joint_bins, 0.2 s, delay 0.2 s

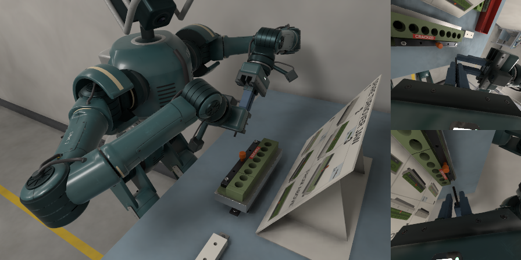R joints 86 58 -69 126 -65 64 -23, 353 -73 184, 1 70 -71, -100 0 -1, 18. L joints 92 34 -72 119 -75 62 -94, 353 -41 202, -1 -69 -72, 1 -72 69, 5. Torso joints 326. Base. Camera 629 -627 586, -49 68 -55, 83 55 -6

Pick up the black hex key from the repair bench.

130 133 132 127 136 133 124 55 128 128 128 128 128 128 128 0 128 128 128 128
